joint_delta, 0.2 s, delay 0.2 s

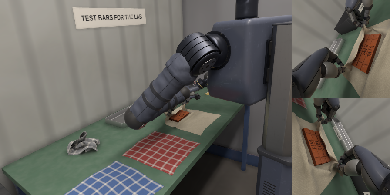R joints 19 44 -35 104 59 -40 -30, 535 -169 56, 32 10 -94, 53 81 27, 0, tips 18 46 123, 20 60 124, 6 51 126, -13 51 122, -28 53 109. L joints 40 26 -80 114 -8 -79 62, 480 17 58, 32 10 -94, -90 35 -27, 0, tips 15 -46 124, 17 -59 124, 6 -45 63, -10 -43 56, -22 -42 51. Torso joints 759. Base. Camera -385 728 530, 79 -52 -31, -57 -81 -9

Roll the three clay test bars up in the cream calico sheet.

R405526526539469615493500t501532481i500485494m499488494r500500500l500500500 L456476457501365455536500t505468481i506530484m500500500r500500500l500500500 B500500500
